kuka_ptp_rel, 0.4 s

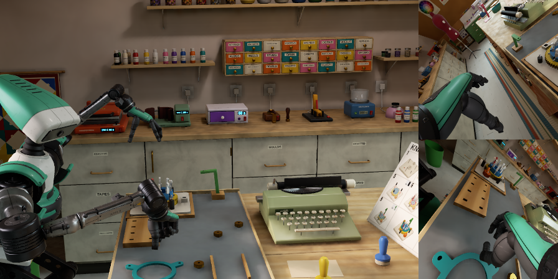R joints 96 77 -75 104 119 -74 -51, 480 -272 49, 0 1 -100, 23 97 1, 12, tips 17 27 106, 18 64 107, 7 44 73, -10 40 65, -21 39 59. L joints 113 99 -63 115 94 -89 17, 418 431 200, 0 -1 -100, -100 0 0, 96, tips 15 12 123, 21 -106 124, 4 -106 125, -13 -107 122, -28 -104 102. Torso joints 167. Base. Camera 527 -1713 701, 7 97 -23, 100 -8 -2

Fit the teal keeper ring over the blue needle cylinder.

R: PTP_REL {A1 -2.46, A2 2.59, A3 -0.11, A4 -2.80, A5 0.79, A6 -0.13, A7 -5.27}
R: GRIP(13.2)
R: SET_thumb({thumb_x -0.5, thumb_y 0.2, thumb_z 1.3})
R: SET_index({index_x -0.8, index_y 2.4, index_z 1.0})
R: SET_middle({middle_x 0.0, middle_y -0.5, middle_z 1.2})
R: SET_ring({ring_x 0.0, ring_y 0.0, ring_z 1.7})
